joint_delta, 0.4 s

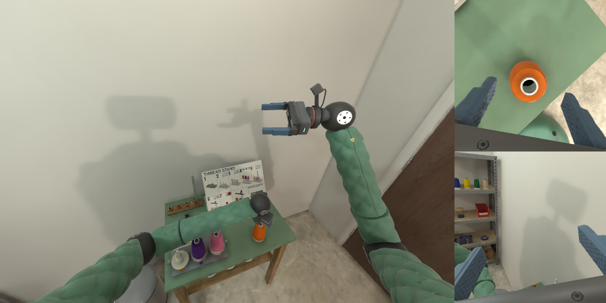R joints 37 35 -6 129 -77 65 -35, 619 -150 712, 18 98 -7, 94 -15 32, 110. L joints 43 12 -72 103 -146 90 38, 618 -201 149, 22 -18 -96, -63 -78 0, 78. Torso joints 866. Camera 153 -8 886, 84 -3 -54, -4 -100 0

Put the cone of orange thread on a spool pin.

L492498491478490476494500
